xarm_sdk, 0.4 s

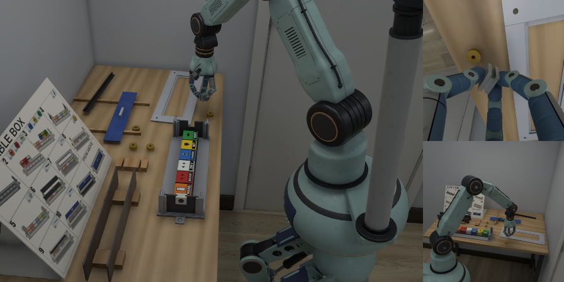R 313 -372 879, 0 -1 -100, 70 -71 1, 10, tips 0 -20 148, 7 6 147, -7 6 147. Base. Camera 281 896 1620, -1 -80 -59, -100 -3 6
arm.set_servo_cartesian([313.5, -371.9, 879.1, 179.6, 0.4, 44.8])
arm.set_gripper_position(59)
arm.move_thumb(0.0, -20.0, 148.1)
arm.move_index(7.3, 6.1, 147.5)
arm.move_middle(-7.1, 6.2, 147.2)
base.move(0.0, 0.0, 0.0)

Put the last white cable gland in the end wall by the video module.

arm.set_servo_cartesian([329.4, -287.2, 900.7, 179.7, 0.0, 18.7])
arm.set_gripper_position(0)
arm.move_thumb(0.0, -7.6, 142.6)
arm.move_index(5.2, -1.1, 144.8)
arm.move_middle(-4.5, -1.5, 144.2)
base.move(0.0, 0.1, 0.0)
